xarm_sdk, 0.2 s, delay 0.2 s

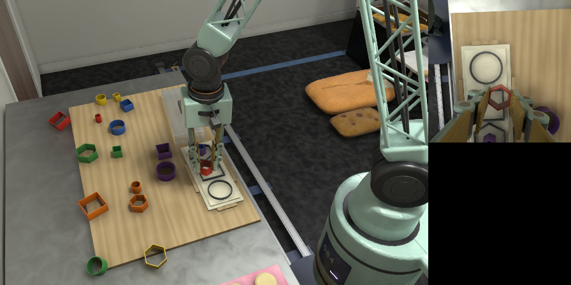R 417 -302 107, 1 2 -100, 98 -18 1, 35. Base. Camera 683 443 925, -27 -68 -68, -93 35 1
arm.set_servo_cartesian([417.2, -301.7, 106.9, 179.4, -1.3, 79.7])
arm.set_gripper_position(170)
base.move(0.0, 0.0, 0.0)

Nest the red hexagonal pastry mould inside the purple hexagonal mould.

arm.set_servo_cartesian([398.4, -390.7, 104.1, 179.9, 0.1, 87.8])
arm.set_gripper_position(133)
base.move(0.0, 0.1, 0.0)
